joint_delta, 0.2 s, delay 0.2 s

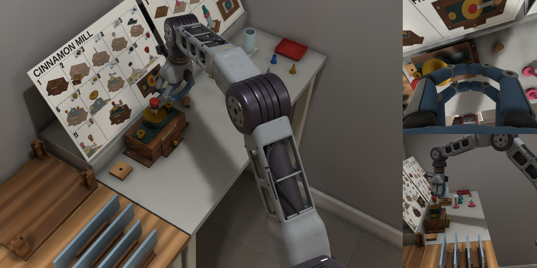R joints 30 37 70 5 68 72, 913 -325 133, 13 2 -99, -23 -97 -5, 0, tips 18 -8 131, 18 5 130, -18 6 131, -18 -6 131. Torso joints 314. Camera 252 534 1194, 36 -55 -75, -83 -55 1

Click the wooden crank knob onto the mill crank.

R500503508500489499500t500503498i500495497m500494496r500505497
